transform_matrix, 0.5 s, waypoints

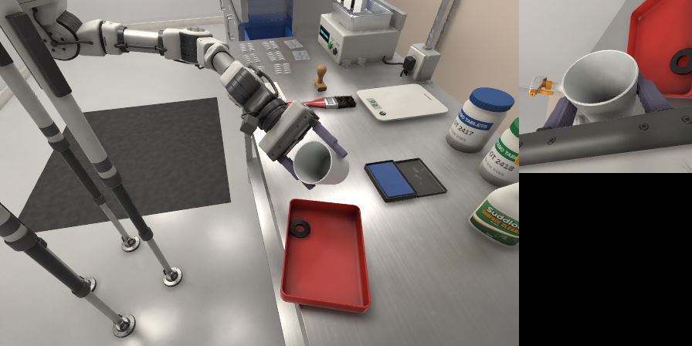R 254 -791 122, -20 -92 -34, -52 39 -76, 72. Camera -103 -910 481, 56 42 -71, 57 -82 -3
matrix: -0.829 -0.522 -0.198 0.254 -0.028 0.393 -0.919 -0.791 0.558 -0.757 -0.341 0.122; gripper: 0.072

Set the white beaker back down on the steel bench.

matrix: -0.324 -0.896 -0.302 0.290 -0.204 0.378 -0.903 -0.725 0.924 -0.231 -0.306 0.120; gripper: 0.069
